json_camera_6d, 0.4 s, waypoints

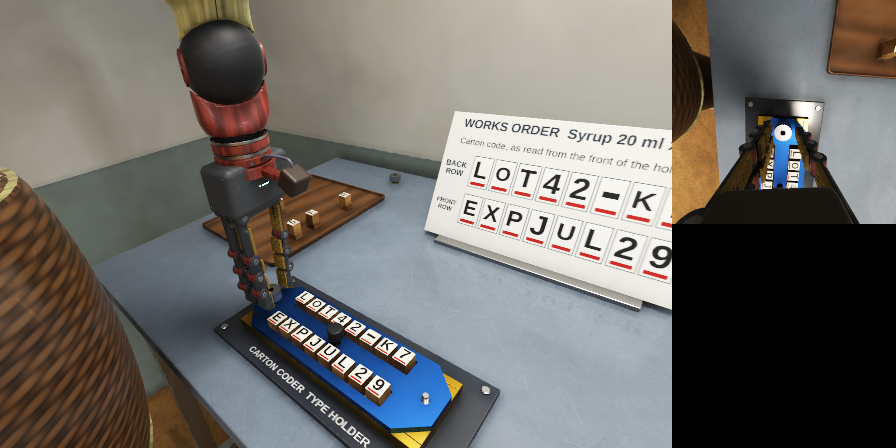R -89 80 502, 9 87 48, 60 -43 68, 36. Base. Camera 370, -9 -87 -49
{"arm": {"position": [-0.089, 0.080, 0.502], "rotation": [-0.798, -0.228, 0.559, 0.597, -0.433, 0.675], "gripper": 0.036}, "base": [0.000, 0.000, 0.000]}

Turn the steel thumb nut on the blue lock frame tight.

{"arm": {"position": [-0.090, 0.080, 0.502], "rotation": [-0.975, 0.175, -0.139, -0.206, -0.461, 0.863], "gripper": 0.000}, "base": [0.000, 0.000, 0.000]}
